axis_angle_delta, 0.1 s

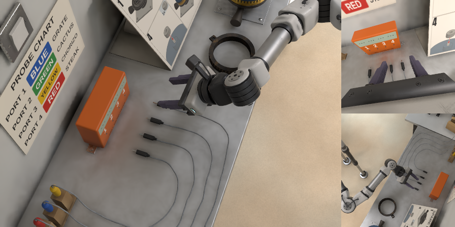R 766 268 105, 79 16 -60, 20 -98 1, 61. Camera 383 748 1196, 28 -35 -89, -83 -55 -5

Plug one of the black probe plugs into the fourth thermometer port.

position: 0.6 2.4 -2.3; rotation: 0.16 -0.65 0.74 0.8; gripper: 2.8
